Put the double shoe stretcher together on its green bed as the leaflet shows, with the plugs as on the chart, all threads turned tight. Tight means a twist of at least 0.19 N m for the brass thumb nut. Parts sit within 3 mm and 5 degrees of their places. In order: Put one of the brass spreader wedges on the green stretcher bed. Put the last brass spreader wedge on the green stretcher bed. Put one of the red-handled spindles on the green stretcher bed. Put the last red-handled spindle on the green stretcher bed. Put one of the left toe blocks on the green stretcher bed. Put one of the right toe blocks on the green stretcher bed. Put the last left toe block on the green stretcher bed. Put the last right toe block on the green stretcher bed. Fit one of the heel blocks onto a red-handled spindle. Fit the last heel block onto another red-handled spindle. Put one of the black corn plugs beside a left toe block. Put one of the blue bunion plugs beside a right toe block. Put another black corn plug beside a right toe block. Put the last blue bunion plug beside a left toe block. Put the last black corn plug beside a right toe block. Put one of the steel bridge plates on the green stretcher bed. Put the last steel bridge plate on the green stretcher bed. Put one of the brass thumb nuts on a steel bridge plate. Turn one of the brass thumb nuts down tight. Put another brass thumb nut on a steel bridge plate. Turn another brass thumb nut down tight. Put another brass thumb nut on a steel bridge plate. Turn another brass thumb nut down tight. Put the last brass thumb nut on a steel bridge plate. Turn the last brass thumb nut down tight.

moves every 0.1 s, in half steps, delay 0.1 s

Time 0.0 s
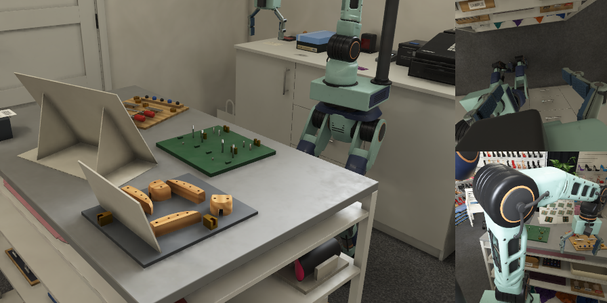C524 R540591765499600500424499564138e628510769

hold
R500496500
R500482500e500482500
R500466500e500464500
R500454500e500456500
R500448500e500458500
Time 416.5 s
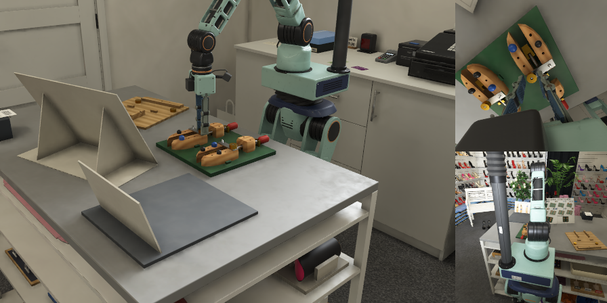C524 R479639626499600501455499589033e527509670

R502500501501392498500
R499500502501392498500
R498500499501390498500
R500500500500390500500
R500500500500390500500
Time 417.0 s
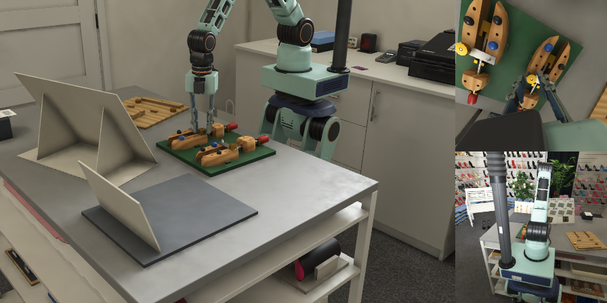C524 R479639626499600501400499507033e520509676

R499500502501392498500
R500500500501390498500
R500500500501390498500
R500500500501390498500
R498500499501392498500
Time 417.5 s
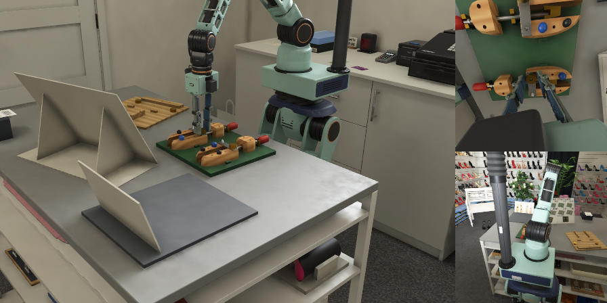C524 R479639626499600501444500417033e513511683

R499500502500390500500
R499500502500390500500
R500500500501390498500
R500500500501392498500
R500500500501392498500
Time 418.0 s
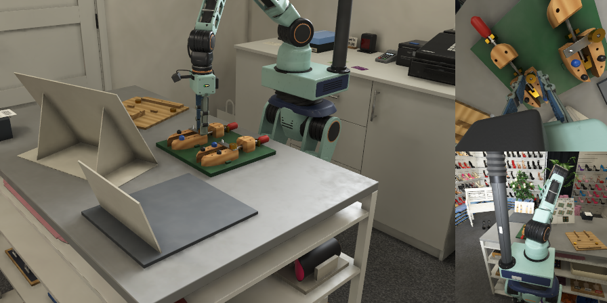C524 R479639626498600501533501406033e506514689

R500500500501390498500
R498500499501420498500
R499500502500464500500
R500500500
R501500498500500500481
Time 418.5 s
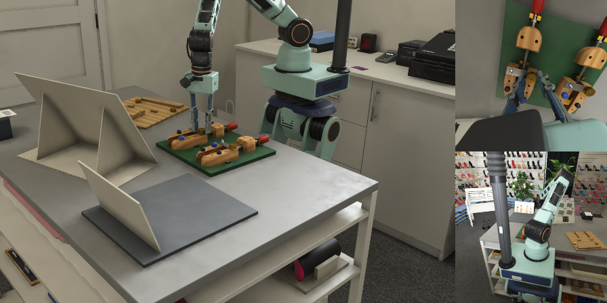C524 R479639626499600501594502466033e500518695

hold
hold
hold
hold
R499500502500530500500
